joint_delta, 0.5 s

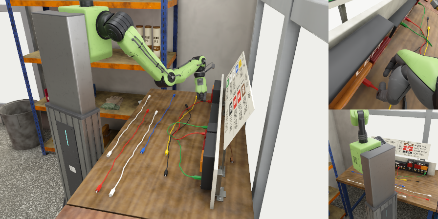R joints 29 21 71 -112 144, 511 -399 65, 33 -1 -94, -84 -45 -29, 7, tips 18 31 107, 18 62 108, 7 43 74, -10 40 66. Torso joints 773. Base. Camera -819 -1001 697, 75 50 -44, 56 -83 0

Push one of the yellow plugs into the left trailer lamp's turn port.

R263565836555306501t500500500i499500500m500500499r500500500
